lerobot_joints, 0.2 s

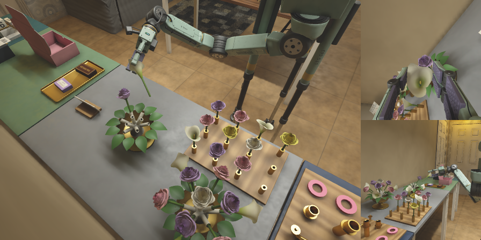R joints 110 62 -42 85 -79 72 21, 536 -575 239, 96 -1 -27, -24 -47 -85, 47. Torso joints 575. Base. Camera 1098 -185 737, -57 -22 -79, -32 95 -3
{"j1.pos": 109.7, "j2.pos": 61.9, "j3.pos": -42.3, "j4.pos": 84.6, "j5.pos": -78.9, "j6.pos": 72.0, "j7.pos": 20.7, "grip.pos": 39, "t1.pos": 574.9, "forward.pos": 0.0, "left.pos": 0.0, "turn_left.pos": 0.0}

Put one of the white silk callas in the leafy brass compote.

{"j1.pos": 106.6, "j2.pos": 62.9, "j3.pos": -41.0, "j4.pos": 73.2, "j5.pos": -77.4, "j6.pos": 70.7, "j7.pos": 16.3, "grip.pos": 38, "t1.pos": 574.9, "forward.pos": 0.0, "left.pos": 0.0, "turn_left.pos": 0.0}
